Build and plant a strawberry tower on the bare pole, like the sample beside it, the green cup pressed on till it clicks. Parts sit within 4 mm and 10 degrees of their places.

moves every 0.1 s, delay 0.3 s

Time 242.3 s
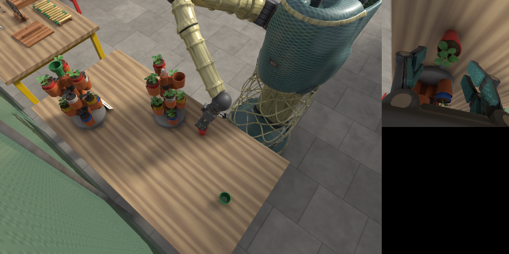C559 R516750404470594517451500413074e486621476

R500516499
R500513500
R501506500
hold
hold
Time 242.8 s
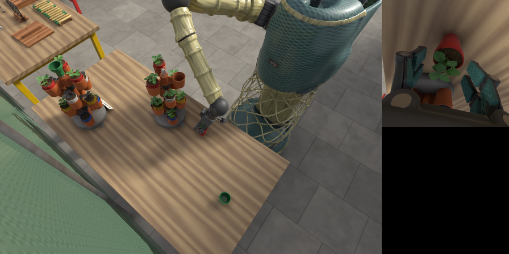C559 R515761404470594517451500413074e485629473

R500500500500500500477
hold
hold
hold
hold
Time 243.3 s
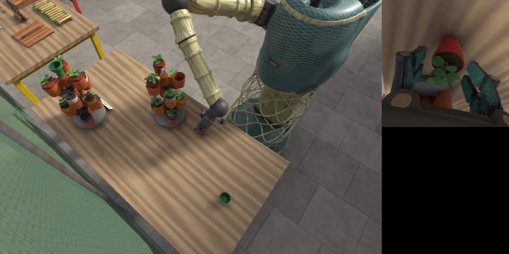C559 R515763404470594517451500413073e485629472

hold
R500495500
R500487500
R500479500
R501473500
R501473500
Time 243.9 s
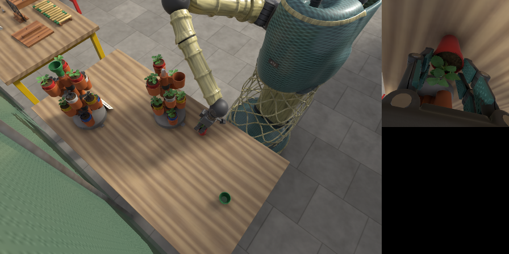C559 R515762404470594517451500413053e485629472

R500476500
R500483500
R500492500
hold
hold
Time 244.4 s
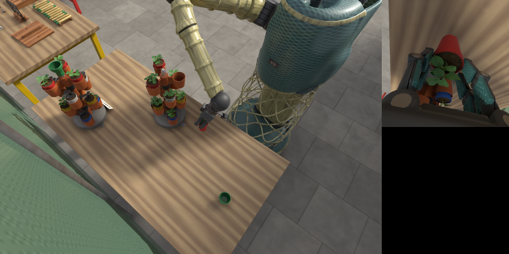C559 R515749404470594517451500413053e486621478

hold
hold
R499489500500499500500
R497477501
R495464502500499500500
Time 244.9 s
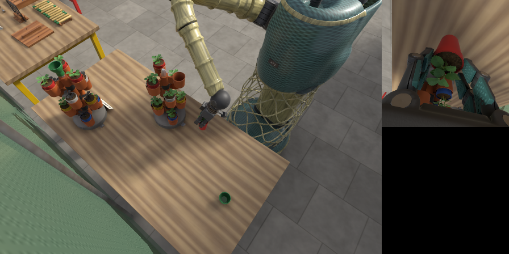C559 R515747404470594517451500413053e486619478

R494456503500498500500
R493452503
R493451503500499500500
R492450503500498500500
R492451504e504483528
